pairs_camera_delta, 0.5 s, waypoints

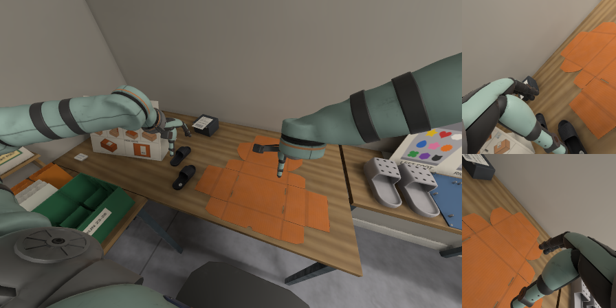R 154 23 468, 3 70 72, 33 -68 65, 81, tips 13 -10 103, 18 89 104, 3 90 105. L -167 -36 510, 3 70 72, -33 68 -65, 81, tips 13 10 103, 18 -89 104, 3 -89 105. Base. Camera 1426, -2 -70 -72

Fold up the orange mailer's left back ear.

R: position x=+1 y=+1 z=-2 | L: position x=+1 y=+0 z=-2 rotation rx=+0.1 ry=+0.0 rz=+0.0 | base forward=+30 left=+46 turn_left=-0.5
